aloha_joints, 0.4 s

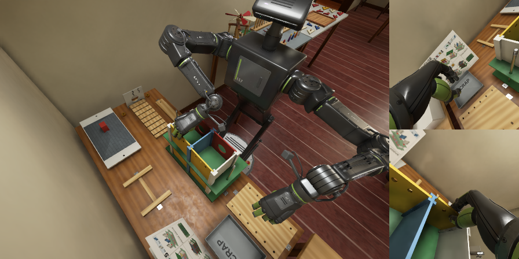R joints 112 10 -118 111 57 -90 108, 492 -53 273, 20 -29 -93, 96 -12 24, 0, tips 15 38 124, 24 53 125, 7 55 125, -10 43 56, -22 42 51. L joints 82 78 -73 103 87 -62 7, 493 372 308, 0 -1 -100, -95 32 -1, 21, tips 15 -29 124, 24 -64 126, 7 -65 125, -10 -41 66, -22 -39 60. Torso joints 457. Base. Camera 760 285 939, -42 -39 -82, -72 70 4
[1.438, 1.360, -1.278, 1.804, 1.511, -1.084, 0.129, 0.22, 0.015, -0.029, 0.124, 0.024, -0.064, 0.126, 0.007, -0.065, 0.125, -0.010, -0.041, 0.066, -0.022, -0.039, 0.060, 1.962, 0.178, -2.063, 1.942, 0.996, -1.565, 1.894, 0.00, 0.015, 0.038, 0.124, 0.024, 0.053, 0.125, 0.007, 0.055, 0.125, -0.010, 0.043, 0.056, -0.022, 0.042, 0.051, 0.457, 0.000, 0.000, 0.000]

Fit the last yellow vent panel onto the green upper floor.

[1.438, 1.360, -1.278, 1.804, 1.511, -1.085, 0.129, 0.22, 0.015, -0.028, 0.124, 0.024, -0.065, 0.126, 0.007, -0.065, 0.125, -0.010, -0.041, 0.066, -0.021, -0.039, 0.059, 1.912, 0.182, -2.057, 1.940, 0.950, -1.587, 1.902, 0.00, 0.016, 0.046, 0.121, 0.023, 0.050, 0.124, 0.006, 0.049, 0.123, -0.010, 0.043, 0.056, -0.022, 0.042, 0.051, 0.456, 0.000, 0.000, 0.000]
